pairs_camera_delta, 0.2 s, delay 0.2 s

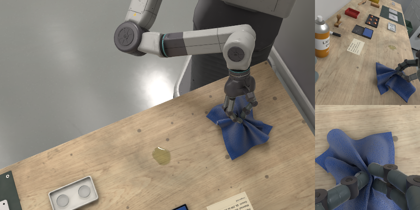R 256 35 1231, 14 82 56, -95 27 -15, 1, tips 0 -7 141, 12 9 144, -12 13 145. L 514 21 991, -78 55 29, -54 -83 12, 126, tips 0 75 145, 12 -74 147, -12 -74 147. Camera 2125, -5 -40 -91

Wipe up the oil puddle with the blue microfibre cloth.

R: position x=-69 y=+0 z=-66 rotation rx=+0.0 ry=+3.3 rz=+6.9 grip=-1 thumb thumb_x=+0 thumb_y=+16 thumb_z=-8 index index_x=+0 index_y=-16 index_z=-7 middle middle_x=+0 middle_y=-15 middle_z=-6 | L: position x=+0 y=+0 z=+0 rotation rx=-0.1 ry=+0.0 rz=+0.0
